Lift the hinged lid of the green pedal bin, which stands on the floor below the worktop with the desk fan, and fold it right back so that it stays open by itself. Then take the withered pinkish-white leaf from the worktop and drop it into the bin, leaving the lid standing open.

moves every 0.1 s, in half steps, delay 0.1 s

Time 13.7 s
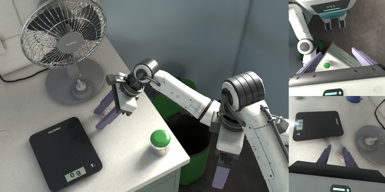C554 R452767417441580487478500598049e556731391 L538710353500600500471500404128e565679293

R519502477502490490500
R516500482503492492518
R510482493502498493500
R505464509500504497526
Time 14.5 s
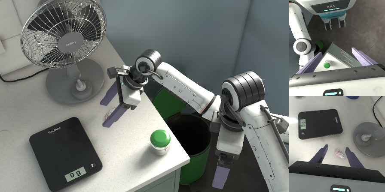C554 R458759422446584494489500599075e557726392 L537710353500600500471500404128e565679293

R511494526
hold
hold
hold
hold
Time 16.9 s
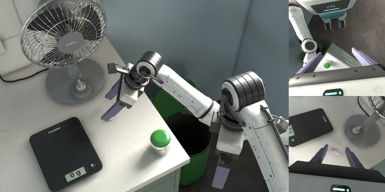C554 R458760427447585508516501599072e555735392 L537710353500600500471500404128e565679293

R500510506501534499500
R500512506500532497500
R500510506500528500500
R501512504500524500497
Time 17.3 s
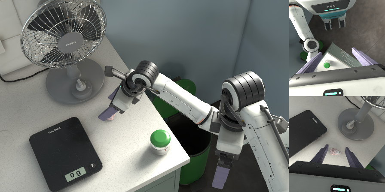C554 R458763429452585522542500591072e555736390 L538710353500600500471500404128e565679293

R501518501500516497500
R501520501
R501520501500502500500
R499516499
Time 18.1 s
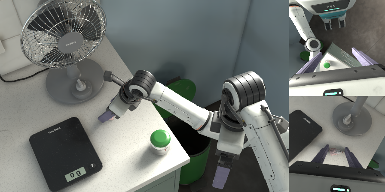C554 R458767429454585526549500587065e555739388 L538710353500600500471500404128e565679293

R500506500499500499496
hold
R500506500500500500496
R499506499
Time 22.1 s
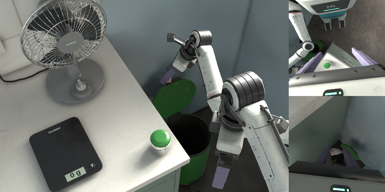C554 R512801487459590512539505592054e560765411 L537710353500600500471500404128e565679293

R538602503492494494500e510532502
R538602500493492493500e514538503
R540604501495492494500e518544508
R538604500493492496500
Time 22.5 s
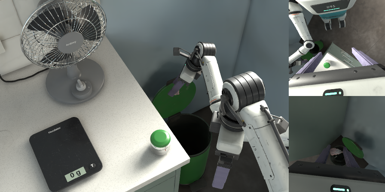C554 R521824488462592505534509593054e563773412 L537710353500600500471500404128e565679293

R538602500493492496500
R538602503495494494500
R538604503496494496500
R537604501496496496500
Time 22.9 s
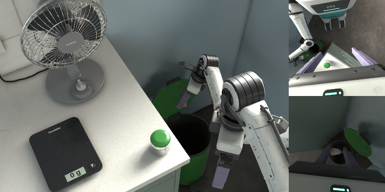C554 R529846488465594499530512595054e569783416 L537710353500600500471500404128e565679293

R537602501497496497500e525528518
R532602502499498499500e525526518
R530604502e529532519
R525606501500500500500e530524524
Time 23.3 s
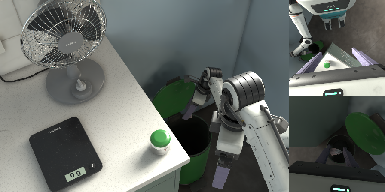C554 R536867488467594496528514595054e575789420 L537710353500600500471500404128e565679293

R520600503500500500531e534518531
R513580502
R508560500
R503532500
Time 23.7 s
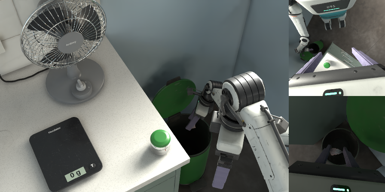C554 R539886488467594495528514595054e583793426 L537710353500600500471500404128e565679293

hold
hold
hold
hold
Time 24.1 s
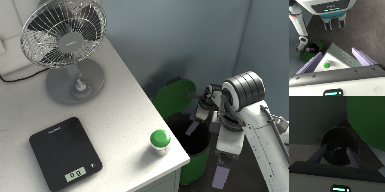C554 R539889488467594496528514595085e584793427 L537710353500600500471500404128e565679293

hold
R504476496
R512448492
R515428486
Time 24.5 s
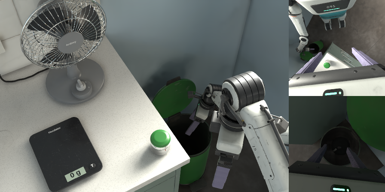C554 R541883488467594496528514595085e580793422 L537710353500600500471500404128e565679293

R519418482
R520414481
R519416482
R515428486
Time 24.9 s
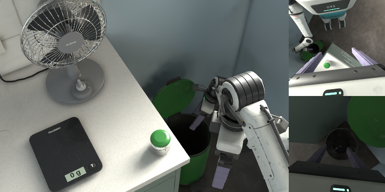C554 R544867484467594497528514595085e572789412 L537710353500600500471500404128e565679293

R512446489
R507472493
hold
R500500500
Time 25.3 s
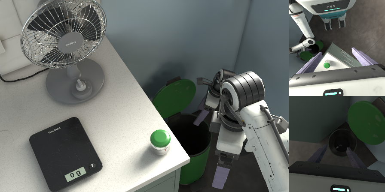C554 R546858482467594496528514595085e569787410 L537710353500600500471500404128e565679293

hold
hold
hold
hold
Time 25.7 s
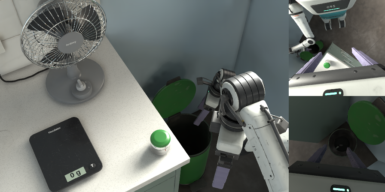C554 R546858482467594496528514595085e569787410 L537710353500600500471500404128e565679293

hold
hold
hold
hold
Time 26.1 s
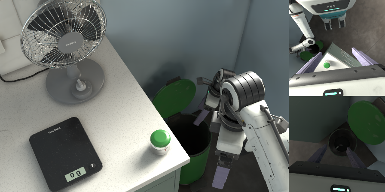C554 R546858482467594496528514595085e569787410 L537710353500600500471500404128e565679293

done
